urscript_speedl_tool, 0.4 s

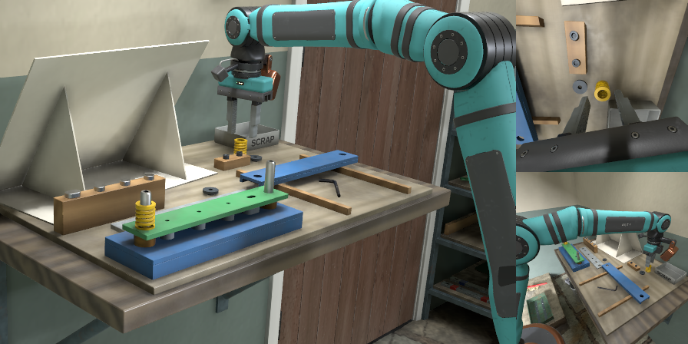R -5 422 1688, 0 100 0, -89 0 46, 43. Base. Camera 493, 2 29 96, 100 -7 0

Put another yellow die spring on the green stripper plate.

speedl(in_tool([0.001, 0.003, 0.060, 0.00, 0.00, 0.00]), a=5)
rq_move(156)
set_base([0.000, 0.000, 0.000])
